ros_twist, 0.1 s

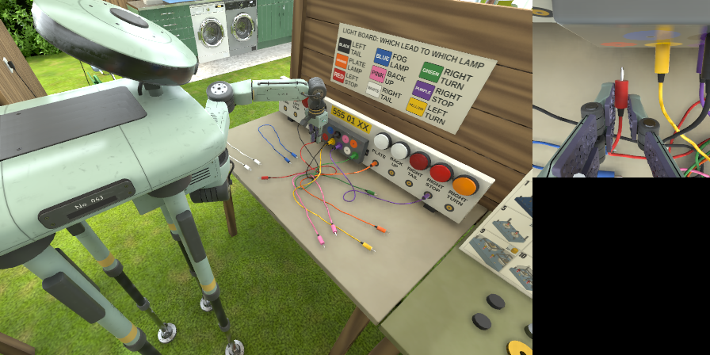R 792 111 900, 18 1 -98, 0 -100 -1, 13. Base. Camera 44 -544 1559, 43 60 -68, 81 -59 -1

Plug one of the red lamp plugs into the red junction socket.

twist: {linear: {x: 0.014, y: 0.000, z: -0.010}, angular: {x: 0.00, y: 0.00, z: 0.00}}
gripper: {position: 0.000}
cmd_vel: {linear: {x: 0.000, y: 0.000}, angular: {z: 0.00}}
